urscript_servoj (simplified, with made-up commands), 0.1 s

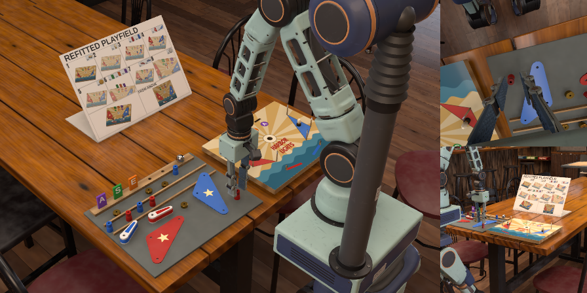R joints -4 28 -7 134 11 18 -12, 369 -11 66, 0 0 -100, 0 100 0, 30. Torso joints 365. Base. Camera -446 907 1154, 55 -57 -61, -72 -69 0
servoj([-0.0664, 0.4951, -0.1137, 2.3410, 0.1890, 0.3143, -0.2103])
rq_move(200)
set_torso([0.365])
set_base([0.000, 0.000, 0.0000])

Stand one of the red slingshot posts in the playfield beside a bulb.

servoj([-0.0585, 0.5019, -0.1109, 2.3350, 0.1870, 0.3134, -0.2179])
set_base([0.000, 0.000, -0.0002])
